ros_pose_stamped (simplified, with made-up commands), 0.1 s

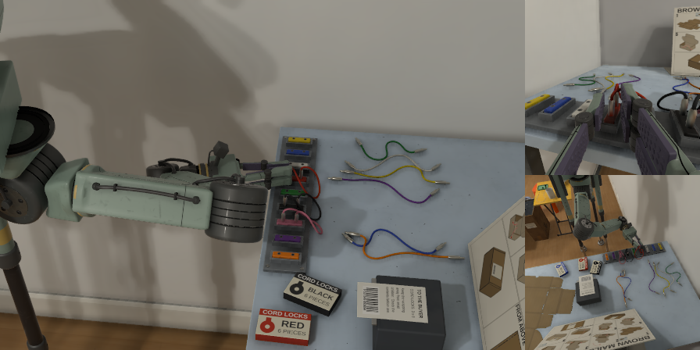R 686 196 44, 100 5 0, 5 -100 0, 20. Base. Camera 525 -973 1015, 8 76 -64, 99 -10 0
pose: {position: {x: 0.6864, y: 0.1960, z: 0.0439}, orientation: {x: -0.706, y: -0.016, z: -0.707, w: 0.019}}
gripper: {position: 0.0199}
base: {forward: 0.0000, left: 0.0000, turn_left: 0.000}

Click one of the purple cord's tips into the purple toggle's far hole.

pose: {position: {x: 0.6803, y: 0.1957, z: 0.0479}, orientation: {x: -0.713, y: -0.015, z: -0.701, w: 0.020}}
base: {forward: 0.0001, left: 0.0001, turn_left: 0.000}
